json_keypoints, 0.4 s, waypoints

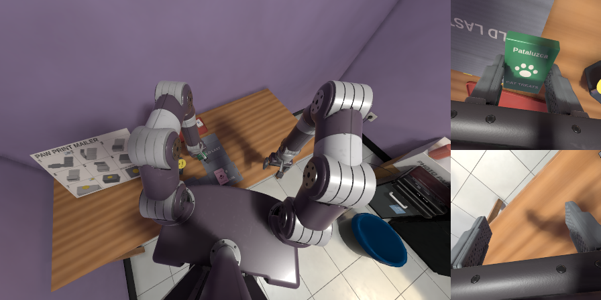R 331 -201 862, 0 0 -100, 0 100 0, 94. L 392 223 801, 28 9 -96, -62 77 -11, 51. Base. Camera 7 10 1595, 47 7 -88, 15 -99 0
{"right": {"points": [331.0, -200.3, 982.3, 330.7, -257.5, 862.4, 330.7, -143.5, 862.2]}, "left": {"points": [358.7, 211.7, 915.9, 369.9, 250.3, 797.3, 414.2, 195.4, 804.9]}, "base": [0.0, 0.0, 0.000]}

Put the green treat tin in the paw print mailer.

{"right": {"points": [330.9, -201.3, 982.0, 330.7, -258.4, 862.1, 330.7, -144.4, 862.0]}, "left": {"points": [275.8, 80.8, 914.3, 289.9, 130.9, 801.9, 326.8, 82.3, 801.5]}, "base": [0.1, 0.2, 0.000]}
